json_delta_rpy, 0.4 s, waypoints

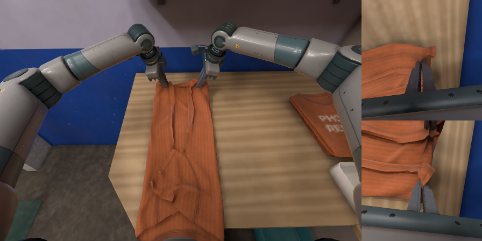R 746 -87 880, 25 23 -94, 97 -1 26, 6. L 746 72 880, 30 -22 -93, 95 -1 31, 5. Base. Head 0 50. Camera 134 0 1348, 64 0 -77, 0 -100 0

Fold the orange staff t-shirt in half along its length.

{"right": {"position": {"x": -21.9, "y": 0.3, "z": 46.1}, "rotation": {"roll": -0.2, "pitch": -11.3, "yaw": 0.3}, "grip": 0.04}, "left": {"position": {"x": -21.2, "y": 0.9, "z": 46.7}, "rotation": {"roll": -0.4, "pitch": -9.7, "yaw": -0.2}, "grip": 0.00}, "base": {"forward": 0.3, "left": -0.4, "turn_left": 0.1}}
